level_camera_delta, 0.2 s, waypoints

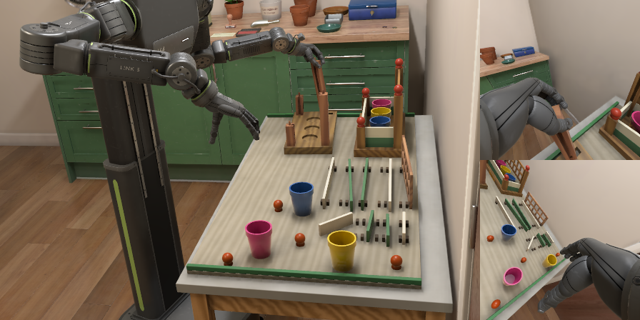R -70 537 1270, 0 100 0, 99 0 16, 81, tips 13 -10 103, 18 89 104, 3 90 105, -11 90 102, -24 88 86. L 238 666 2204, 57 80 -19, -46 13 -88, 18, tips 14 -21 104, 20 -50 105, 5 -53 105, -8 -34 55, -18 -33 50. Base. Camera 910, -4 43 90, 99 10 0

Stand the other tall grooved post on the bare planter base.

R500500500 L499488501508515514482t503464484i497515494m499517492r500500498l501500498 B500500500
